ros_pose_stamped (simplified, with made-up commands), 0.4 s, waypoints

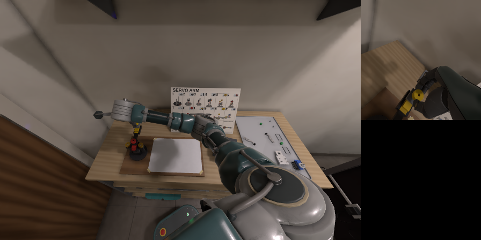R 598 -24 185, 1 1 -100, 94 -34 0, 18, tips 14 31 124, 24 65 125, 5 64 126, -10 43 56, -22 42 51. Base. Head -29 50. Camera 122 -40 695, 56 -31 -77, -49 -87 0
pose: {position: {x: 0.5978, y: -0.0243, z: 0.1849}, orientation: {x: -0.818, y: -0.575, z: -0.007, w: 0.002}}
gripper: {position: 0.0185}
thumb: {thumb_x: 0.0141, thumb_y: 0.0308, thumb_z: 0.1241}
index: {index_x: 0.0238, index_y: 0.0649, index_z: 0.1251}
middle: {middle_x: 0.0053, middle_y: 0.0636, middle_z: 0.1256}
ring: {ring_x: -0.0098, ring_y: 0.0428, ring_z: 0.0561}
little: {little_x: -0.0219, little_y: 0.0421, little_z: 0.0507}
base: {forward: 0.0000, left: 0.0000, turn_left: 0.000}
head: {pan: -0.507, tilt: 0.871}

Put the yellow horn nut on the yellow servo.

pose: {position: {x: 0.5976, y: -0.0217, z: 0.1840}, orientation: {x: -0.952, y: -0.307, z: -0.003, w: 0.001}}
gripper: {position: 0.0035}
thumb: {thumb_x: 0.0155, thumb_y: 0.0426, thumb_z: 0.1209}
index: {index_x: 0.0228, index_y: 0.0584, index_z: 0.1236}
middle: {middle_x: 0.0053, middle_y: 0.0590, middle_z: 0.1240}
ring: {ring_x: -0.0099, ring_y: 0.0430, ring_z: 0.0561}
little: {little_x: -0.0212, little_y: 0.0413, little_z: 0.0510}
base: {forward: 0.0001, left: 0.0001, turn_left: 0.000}
head: {pan: -0.506, tilt: 0.872}
